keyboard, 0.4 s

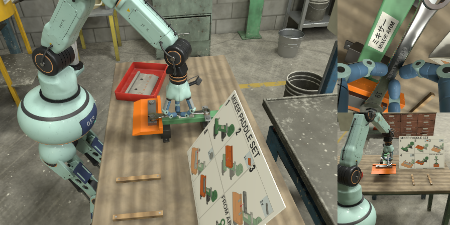R 5 677 840, -2 100 -1, 6 -1 -100, 18, tips 0 -18 135, 14 9 132, -13 9 131. Base. Camera 783, -3 62 78, 100 4 0

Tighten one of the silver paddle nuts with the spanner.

> a1 f8 w1 k1 q4 j6 x15 thumb 0 1 0 index 0 -1 0 middle -1 -1 1
